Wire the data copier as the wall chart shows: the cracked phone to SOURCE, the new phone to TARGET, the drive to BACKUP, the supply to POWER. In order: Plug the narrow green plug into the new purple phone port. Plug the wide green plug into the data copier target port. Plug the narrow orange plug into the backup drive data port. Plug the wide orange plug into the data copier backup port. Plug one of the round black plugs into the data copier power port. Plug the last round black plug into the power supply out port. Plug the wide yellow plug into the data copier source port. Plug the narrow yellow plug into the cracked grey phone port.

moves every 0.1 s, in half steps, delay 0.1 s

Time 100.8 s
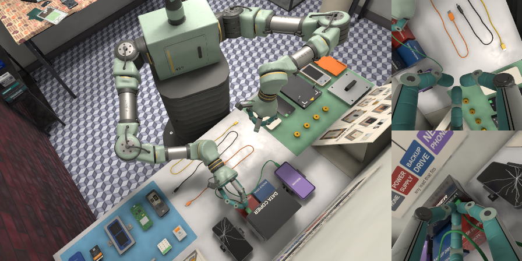C560 R516742308554528421464593509002t500491646i508505646m492505646e416708352 L534722372489598484436505576012t500514633i512493632m488493632e595663430

R488470516530500524500t500485500 L479600477519490488500
R488472516530500524500 L483594482515492491500
R488474516529500525500 L488592490511494493500
R485474519529502521500 L491588492509496494500
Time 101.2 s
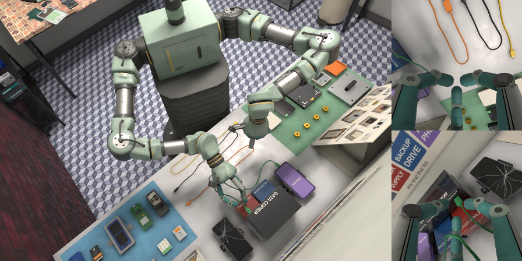C560 R514737310549550428451584525031t500476646i520511646m480512646e416695349 L530740368497600496431501572013t500515633i512493632m488493633e587669415

R474474533528510508500e499442497 L493582496505496496500
R462474549527520491500 L495570497505498496500
R452474557526526478500 L496544500
R451476559525530476500
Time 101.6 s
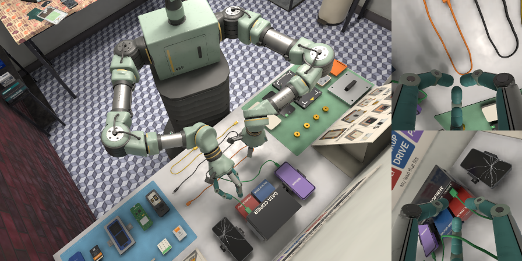C560 R509734316542563435451577542033t500476647i521512646m479512646e416683349 L529755367499600500430499571013t500515633i512493632m488493633e583677410

R453476555525530476500
R456476555525530476500
R458478551525528476500
R461478551525528476500
